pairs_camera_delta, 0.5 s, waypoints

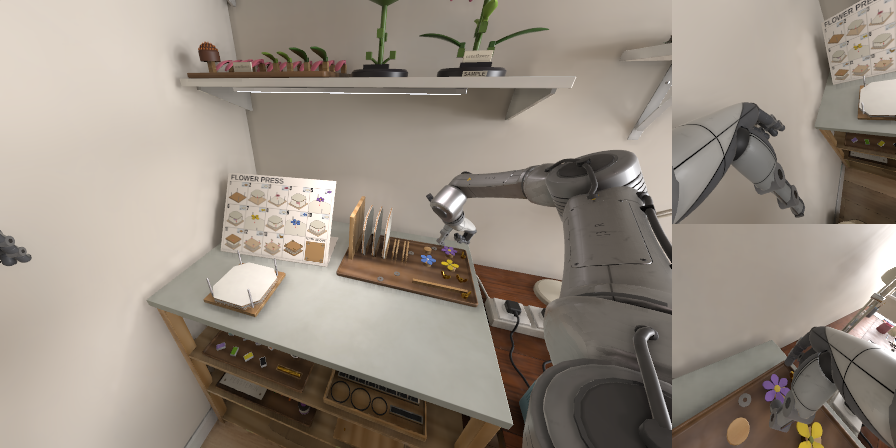R 420 67 871, -5 73 68, 98 -10 17, 38, tips 13 13 128, 16 89 129, 6 47 80, -11 43 71. L -513 83 354, 0 86 50, 45 45 -77, 104, tips 9 10 133, 25 -112 135, 6 -113 135, -11 -113 131. Base. Head -27 30. Camera 557, 0 -86 -51

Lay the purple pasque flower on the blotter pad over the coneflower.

R: position x=+1 y=+33 z=+17 rotation rx=-0.1 ry=+0.2 rz=-0.4 grip=+1 thumb thumb_x=+0 thumb_y=+0 thumb_z=+0 index index_x=+0 index_y=+0 index_z=+0 middle middle_x=+0 middle_y=+0 middle_z=+0 ring ring_x=+0 ring_y=+0 ring_z=+0 | L: position x=+0 y=+0 z=+0 | base forward=+0 left=+0 turn_left=+0.0
